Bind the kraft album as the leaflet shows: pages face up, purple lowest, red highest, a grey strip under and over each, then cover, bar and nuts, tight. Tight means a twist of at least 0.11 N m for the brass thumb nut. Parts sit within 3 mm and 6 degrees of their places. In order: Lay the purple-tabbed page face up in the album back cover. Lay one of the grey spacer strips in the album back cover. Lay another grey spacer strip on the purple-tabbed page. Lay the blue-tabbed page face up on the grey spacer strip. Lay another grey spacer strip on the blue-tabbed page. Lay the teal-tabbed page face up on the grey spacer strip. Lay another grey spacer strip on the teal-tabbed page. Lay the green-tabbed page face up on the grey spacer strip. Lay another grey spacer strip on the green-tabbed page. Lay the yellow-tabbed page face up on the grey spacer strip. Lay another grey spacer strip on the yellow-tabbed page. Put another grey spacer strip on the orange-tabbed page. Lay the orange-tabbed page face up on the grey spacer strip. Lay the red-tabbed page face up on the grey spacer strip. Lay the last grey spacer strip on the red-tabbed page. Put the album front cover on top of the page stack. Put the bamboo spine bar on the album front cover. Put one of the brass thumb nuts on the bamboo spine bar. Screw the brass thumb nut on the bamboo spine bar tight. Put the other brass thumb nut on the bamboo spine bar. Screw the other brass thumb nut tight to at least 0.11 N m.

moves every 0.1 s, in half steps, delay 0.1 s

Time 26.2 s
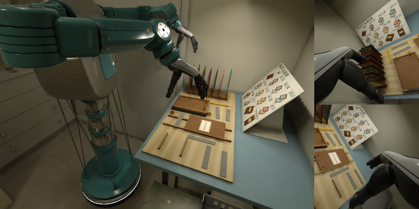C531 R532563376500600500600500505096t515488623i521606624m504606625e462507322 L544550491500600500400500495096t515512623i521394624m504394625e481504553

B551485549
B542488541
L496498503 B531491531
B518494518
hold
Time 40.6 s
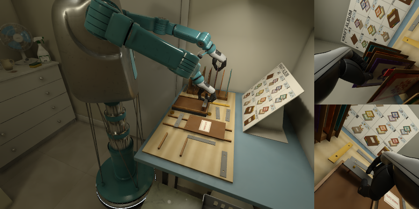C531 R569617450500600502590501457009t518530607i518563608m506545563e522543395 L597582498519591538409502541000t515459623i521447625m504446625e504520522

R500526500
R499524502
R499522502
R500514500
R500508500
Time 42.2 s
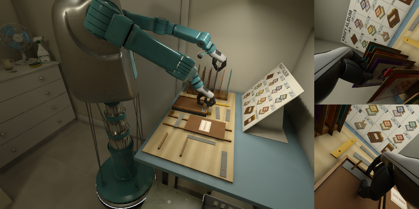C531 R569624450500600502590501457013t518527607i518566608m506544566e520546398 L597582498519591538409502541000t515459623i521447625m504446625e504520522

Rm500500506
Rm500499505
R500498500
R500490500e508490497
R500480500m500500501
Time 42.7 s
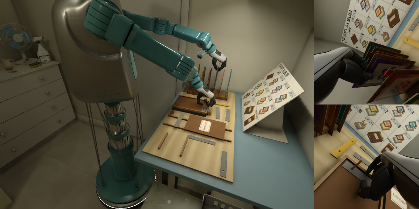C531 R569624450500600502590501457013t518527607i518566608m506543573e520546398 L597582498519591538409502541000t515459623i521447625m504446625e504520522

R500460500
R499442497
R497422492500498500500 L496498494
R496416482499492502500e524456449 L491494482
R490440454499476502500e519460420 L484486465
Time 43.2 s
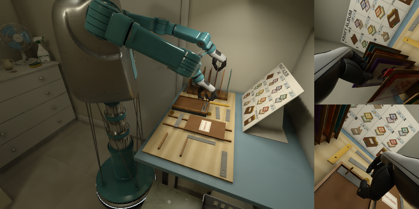C531 R569609449501600503591500458013t518527607i518566608m506543574e525538390 L597582497519591538409502541000t515459623i521447625m504446624e504520522

R481472427500464500500e507470389 L478480451t505464479m500511494
R474494410500456500500e492476375 L470468431e507474490
R475500408499454502500e482476378 L464458416
R477502409499456502500e471472382 L461448410m502510496
R476502411500456500500e463470389 L456448410502500501500
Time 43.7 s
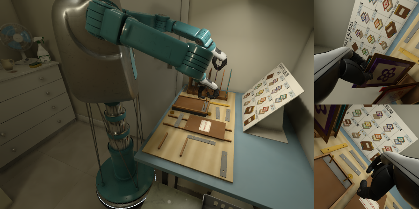C531 R564603429500600502600500491013t518527607i518566608m506543574e523530360 L590574481519591538409502541000t515459623i521447625m502446624e505514520

R476500411500456500500 L451450412507508499500
R474500410500454500500 L445458418516518495500m502511494
R474500410500454500500 L442474434526532489500
R476500411500456500500 L438488450534542486500
R476500411500456500500 L438498464540548484500m501513493e500476504
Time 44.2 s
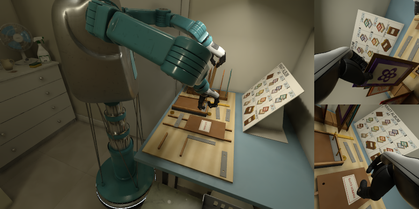C531 R558604408500600501596500528013t518527607i518566608m506543574e512524338 L578564462528585544415501553000t515459623i521447625m504446625e506508515

R476500411499456502500 L440504469540550483500e500472500
R474502410499454502500 L444510478542552483500
R477500414500456500500 L449512485542550483500
R483500433500466500500 L461514493534542486500
R489500452500474500500e491466491 L474512498525530490500
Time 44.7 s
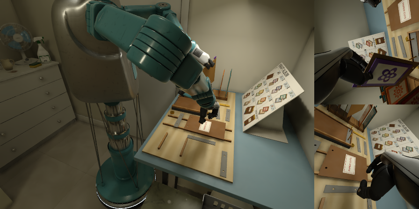C531 R551604383500600501576500565013t518527607i518566608m506543574e495512322 L563564455565557550448485584000t515459623i521447625m504446625e506502516

R491502461500478500500 L479514501522524493500
R491500460498480499500 L480512499520524492500e499510511
R489502456497480501500 L479512498520526492500e497522519
R485504454499476502500 L477516502525528490500e496532525
R484504449500472500500 L474520502528532490500e494534529
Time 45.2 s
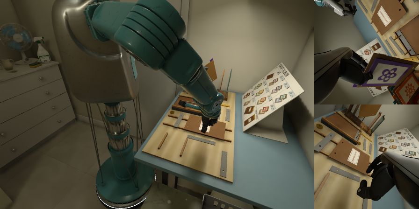C531 R549604373500600500564500577013t518527607i518566608m506543574e493508321 L558567454579544543466473590000t515459623i521447625m504446625e506504519

R484512444500470500500e467524485 L473524504529536488500e492538529
R485534445500470500500 L468528506535544484500e487542538
R486558452500474500500 L463536510541550481500e483548543
R494566472 L464540513544554480500e480540548
R498562490e518538514 L467540517544554480500e483516536
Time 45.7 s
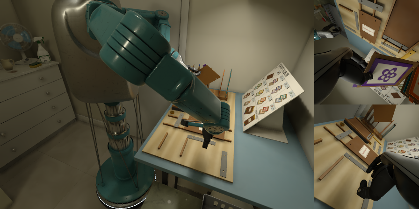C531 R545610360499600500543500590013t518527607i518566608m506543574e489514319 L551573455595523521493448585000t515459623i521447625m504446625e503514528

R500546500e508534511 L468542519545552483500
R497528501 L469542520545552483500e488498528
R500512500 L470544523543552482500e479516541
L473546527542552483500e473524549
L477544527540552483500e473520544
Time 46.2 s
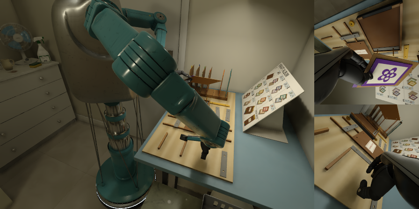C531 R544621359500600500541500591013t518527607i518566608m506543574e491521321 L542584459597505475518416552000t515459623i521447625m504446625e498518540

L478542525540548483500t505465480e474518538
L480542526538546483500e478512529
L483542525535542484500e485506521
L485542524531540487500e488506514
L485538520529536488500e490508511
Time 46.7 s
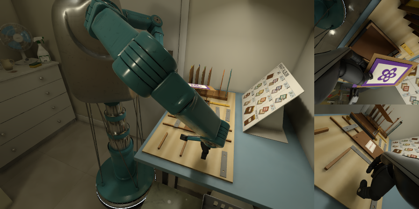C531 R544621359500600500541500591013t518527607i518566608m506543574e491520322 L536596464579507439518402513000t514459623i521447625m504446625e492521547

L489532517525530490500e495504504
L492524512520522492500
L496514507513514493500
L496508503506508496500
L498504504503504499500
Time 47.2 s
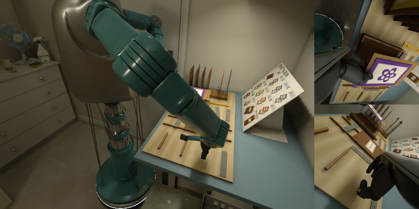C531 R544621359500600500541500591013t518527607i518566608m506543574e491520321 L533602466566513426511401493000t514459623i521447625m504446625e492521547

hold
hold
hold
Rt501501500i499502501
Rt516507503i498513506m499501510
Rt538526498i500536510m498517538
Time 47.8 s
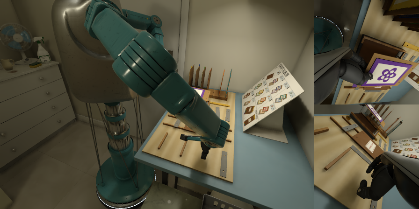C531 R544621359500600500541500591013t518527607i518567608m506543574e491520321 L533603467565514425511401491000t514459623i521447625m504446625e492521547

Rt545544486i503558499m497564549
Rt530555473i509555487m499598521
Rt501554466i509537480m500589486
Rt489534478i507516487m501547476
Rt491516488i503507493
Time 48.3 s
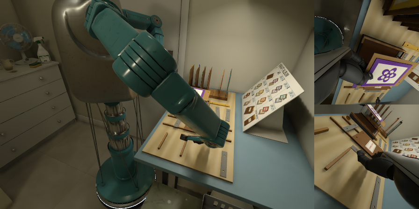C531 R544621359500600500541500591035t569587585i524636604m504637616e491520321 L533603467565514425511401491000t514459623i521447625m504446625e492521547

Rt494505497i501503497m500504495
R500502500t496502500m500502498 L500502500502500501500m501514492
R500508500500498500500t496501502 L500506500502500505500
R500516500t499500501 L502510501502502510500m503512493
R500528500 L502514501501502512500
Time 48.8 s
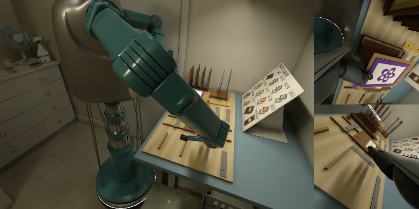C531 R544622359500600500541500591030t556604575i527643597m504654602e492522322 L533603467564516425513401491000t514459623i521447625m501447624e493520546

R501538498e502532510 L502514501500500509500
R500538500e499536511 L500510500m501514492
R498532499e495532509 L500508500501500503500
R500522500 L498506499
R501516498
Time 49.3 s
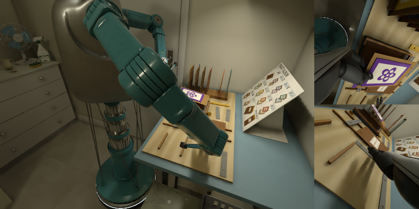C531 R544630359500600500541500591030t556604575i527643597m504654602e492528324 L533606467563520425519402490000t515459623i521447625m505446625e494520545

R500512500 L500502500
R500510500 L502502501
R500506500 L500502500
R501504498e494508499 L499502497
R500502496e492510498
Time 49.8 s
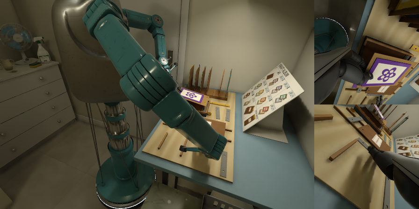C531 R544633358500600500540500591030t556604575i527643597m504654602e493531325 L533607467563520425519402490000t515459623i521447625m505446625e494520545

R500502491e492506498
R502500483m500499500e494504499 L502500501
R503502477 L503502504
R503500472m500499501 L502506501
R502502474m500499502 L498510499
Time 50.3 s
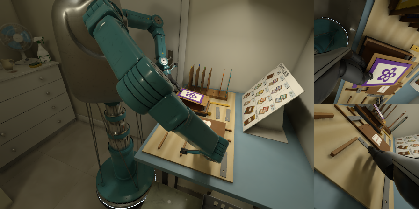C531 R545633355500600500540500591030t556604575i527643597m505654601e491533325 L533608467563520425519402490000t515459623i521447625m505446625e494520544

R503500481m500499501
R501500489m500498502
R501494494m499498502
R499488497m499498503
R500482500m499499502
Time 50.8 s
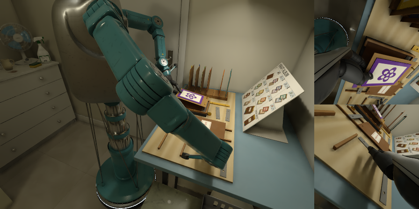C531 R545632351500600500541500591029t556604575i527643597m504653602e490532325 L533609467563520425519402490000t515459623i521447625m505446625e494522544

R500474500m500501500
R502458501
R500450500
R500458500
R500474500
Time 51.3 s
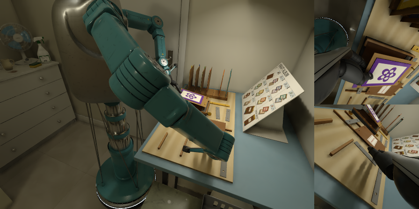C531 R545624351500600500541500591030t556604575i527643597m504654602e488526321 L533609467563520425519402490000t515459623i521447625m505446625e494522544

R500488500
hold
hold
hold
Rt505497502i499498503
Rt520476515i495488512m499470519
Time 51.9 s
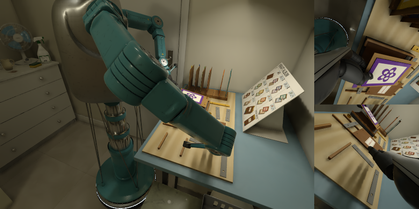C531 R545621351500600500541500591030t556603575i527643597m504654602e487524320 L533609467563520425519402490000t515459623i521447625m505446625e494522544

Rt518447533i491478519m500418517
Rt492421544i491470521m502399478
Rt447411534i494474515m503431453
Rt443435516m502474462
Rt465465501
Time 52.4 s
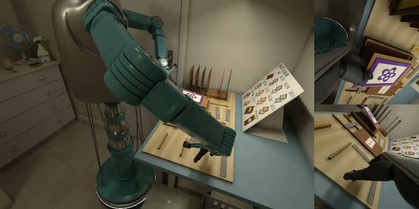C531 R545621351500600500541500591060t531501626i516607623m506545581e487524320 L533609467563520425519402490000t515459623i521447625m505446625e494522544

Rt489486497m500498493
Rt493500499i500499500 Lt506465481
Rt494508500i500494501
Rt496512501i500490501
Rt499511501i500491500 L502502501501500503500
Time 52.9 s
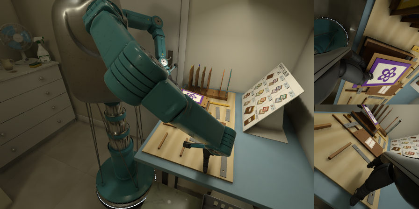C531 R545621351500600500541500591061t515494624i516597626m506543574e487524320 L533609467563520425519402490000t515459623i521447625m505446625e494522544

Ri500494498 L502504501504500506500
Ri499493490 L503506499504500506500
Rt500501497i500489483 L501510498504500509500
R500496500t500505492i501490484 L503510499504500509500
R500488500t500509485i501490491 L503508499504500506500
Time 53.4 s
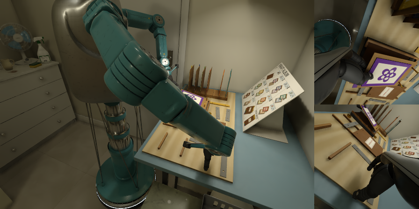C531 R545621351500600500541500591042t515505624i515580613m506543574e487524320 L533611467561526425525404487000t515459624i521447625m505446625e496519541

R503484513t500510484i501490498 L500508500502500505500
R505486530t501511489i501495500
R510496555t501511495i501495500 L502502501
R514506573t501510499i500496500
R515514584500498500500t500499499i500498499
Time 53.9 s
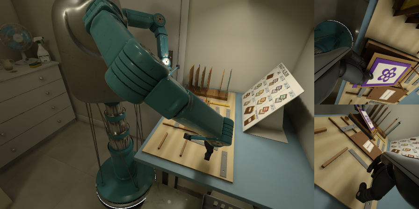C531 R547618359500600500541500591019t516522607i517569608m506543574e488523320 L534612467561528426527405486000t515459624i521447625m505446625e498518539

R514514586t500495500i500499500
R512514573t500499500i500499500
R511516557
R507518535t500504500
R503518515t501505500
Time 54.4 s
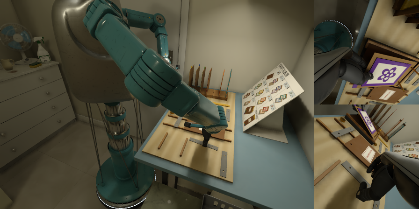C531 R550623378500600500540500592017t517523607i517567608m506543574e496529327 L534612467561528426528405486000t515459624i521447625m505446625e498518539

R499514502t500502499i500498499
Ri500499500
hold
Rt500502499i500498499m500500499
Rt501502500i500501500m500501500
R500502500500502500500t501500501m500500501 Lt503476489i498517491m500509495
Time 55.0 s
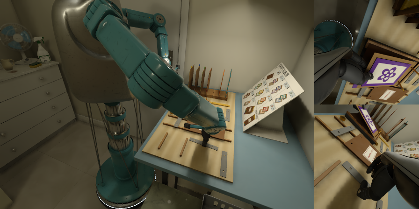C531 R550624378500600500540500592013t517526605i518565607m506543573e496531327 L534612467561528426528405486000t515459624i521447625m505446625e498518539

R501508503500512500500t500500501i500501501m500500501 Lt501494498i500504498m500502499
R502516505500518500500 L500500500502500501500t500501500i498499500m500499500
R501522507500516500500t500501500 L500502500i497498500m500499500
R502524505500510500500 L498502499503500504500t499501500i499498500m500498500
R500522500 L498504499506502505500t500502500i500498500m500498500
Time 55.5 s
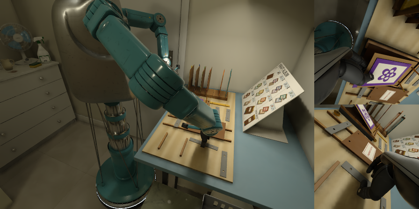C531 R551629379500600500550500587013t517527606i517567608m506543574e497532329 L534612467560530426529405485003t516462624i522444625m505444625e499517538

R498518499500502500500 L498504499509502509500t500506500i499494500m500494500
R500512500 L496506500512502511500e518472464
R502508501 L495506502514502512500m499496500e514476473
L491508504514502512500i500499500m499499500e510488476
L484510505512502511500e505490489
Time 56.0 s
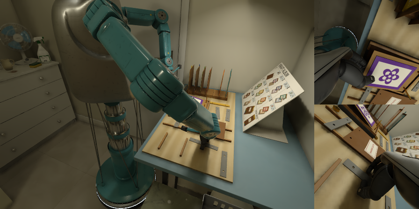C531 R551631379500600500550500586013t517527606i518567608m506543574e497535330 L532615467556543429537410475015t515468624i521438625m504438625e502512531

L478506507509502509500e501494498
L472502510e496496512
L468496515502500501500e489502526
L461486518502498501500e481504546
L458458521499496502500e469496565
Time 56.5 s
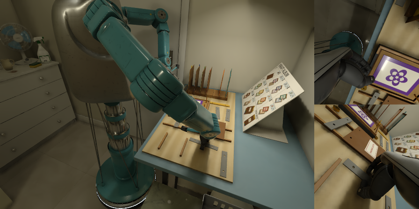C531 R551631379500600500550500586013t517527606i518567608m506543574e497534330 L526615470553548430540413471015t516468624i521438625m504438625e502511533

L465436520492488503500e455490583
Ri499500500 L494430512481470506500e444506586
L519440507475454510500e446522574
L532444508469446511500
L531446509467444512500
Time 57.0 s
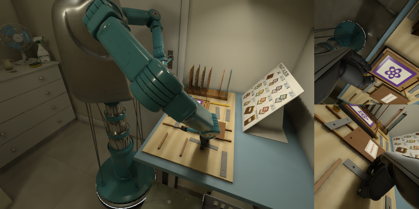C531 R550631379500600500550500586012t517528606i517567608m506543574e497535330 L523600474567543439549413493015t516468624i521438625m504438625e491512552

L528446512467442512500
L526448515467442512500
L525448517468442510500
L524450519468442510500
L526452520467442512500
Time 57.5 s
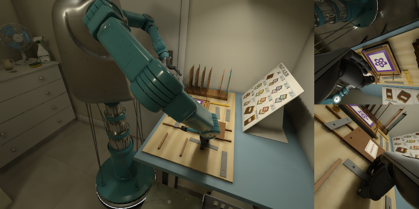C531 R551631379500600500550500586012t517528606i517567608m506543574e497535330 L531585479587538469548424544015t516468624i521438625m504438625e479518562

L529456522467442512500
L533458524467442512500
L533460524467442512500
L536464523467440512500
L539468525467440512500
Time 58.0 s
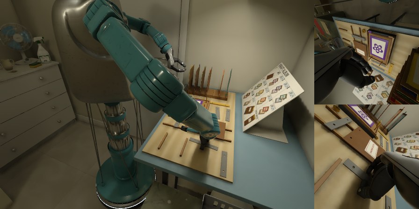C531 R550631379500600500550500586012t517528606i517567608m506543574e497535330 L540574487589546508517451585015t516468624i521438625m504438625e473525565

L540472527467440512500
L540476527467440512500
L542480528467440512500
L545484530467440512500
L544488532467438512500
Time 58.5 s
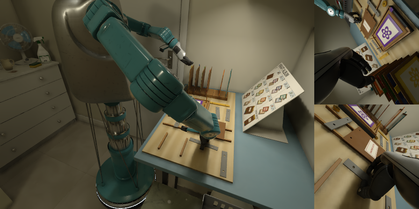C531 R551631379500600500550500586012t517528606i517567608m506543574e497535330 L550568495570562536472478593015t516468624i521438625m504438625e475530562

L545492534467438512500
L545494534467440512500e519508481
L546494537467440512500e522504480
L546494537467440512500e523502478
L545500539467442512500e522508475
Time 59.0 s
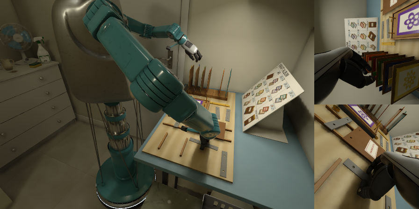C531 R551631379500600500550500586012t517528606i517566608m506543574e497535330 L560567504541579545431496572015t516468624i521438625m504438625e479532557

L543506538469444511500e520510474
L535522532475454510500e515514476
L520540517487472504500e504518484
L506552505496490500500
L500544500
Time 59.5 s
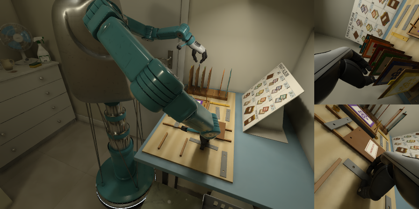C531 R551631379500600500550500586012t517528606i517566608m506543574e497534330 L567574511518591538409501541015t516468624i521438625m504438625e483535552

L500528500
hold
hold
L500500500
hold
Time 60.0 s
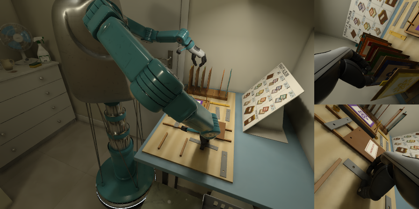C531 R551631379500600500550500586012t517528606i517567608m506543574e497535330 L568578511519591538409502541015t516468624i521438625m504438625e482538551

hold
hold
hold
hold
hold
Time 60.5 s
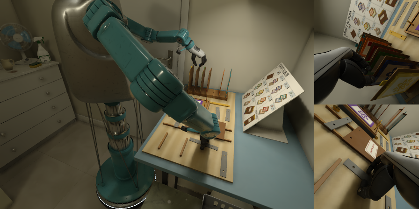C531 R551631379500600500550500586012t517528606i517567608m506543574e497535330 L568579511519591538409502541015t516468624i521438625m504438625e482538551

hold
hold
hold
hold
hold
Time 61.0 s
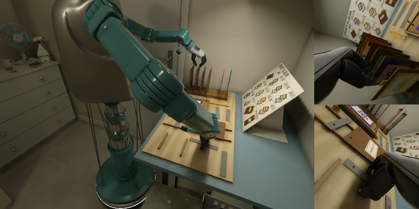C531 R551631379500600500550500586012t517528606i517567608m506543574e497535330 L568579511519591538409502541015t516468624i521438625m504438625e482538551

hold
hold
hold
hold
Ri500501500
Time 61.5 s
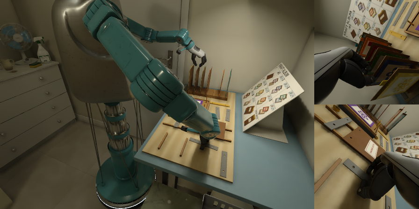C531 R551631379500600500550500586012t517528606i517567608m506543574e497535330 L568579511519591538409502541015t516468624i521438625m504438625e482538551

hold
hold
hold
Ri500499500
hold
hold
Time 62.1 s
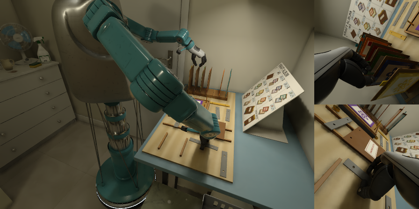C531 R551632379500600500550500586012t517528606i517567608m506543574e497535330 L568579511519591538409502541015t516468624i521438625m504438625e482538551

hold
hold
hold
hold
hold
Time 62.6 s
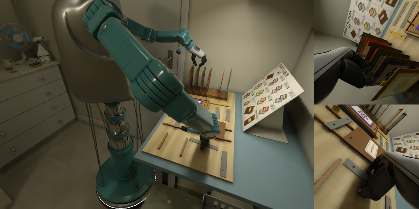C531 R551632379500600500550500586012t517528606i517566608m506543574e497535330 L568579511519591538409502541015t516468624i521438625m504438625e482538551

hold
hold
hold
hold
hold
